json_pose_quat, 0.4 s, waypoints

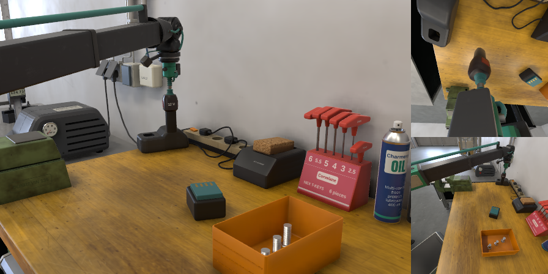R 1005 -298 221, 0 0 -100, -35 -94 0, 0. Camera -246 -548 444, 96 11 -27, 11 -99 -1
{"arm": {"position": [1.005, -0.298, 0.221], "rotation": [0.000, 0.984, -0.179, -0.002], "gripper": 0.000}}

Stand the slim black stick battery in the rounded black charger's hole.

{"arm": {"position": [1.118, -0.202, 0.201], "rotation": [0.000, 0.996, -0.086, -0.002]}}
